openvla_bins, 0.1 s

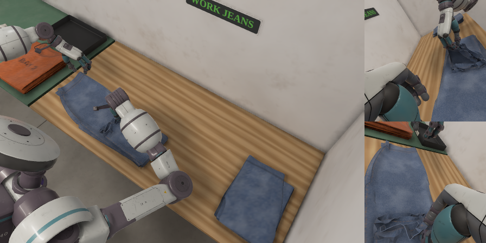R -326 -21 1509, -2 69 72, -20 -71 67, 0, tips 20 52 151, 26 70 154, 5 66 153. L -550 -279 1600, 8 60 80, -98 -10 18, 45, tips 21 -25 153, 30 -91 155, 6 -91 154. Base. Camera 1348, 4 -58 -81

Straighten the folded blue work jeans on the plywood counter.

128 123 133 123 133 134 0 128 128 128 128 128 128 128 128 128 124 126 130 128 128 130 96 128 128 128 128 128 128 128 128 128 128 128 128
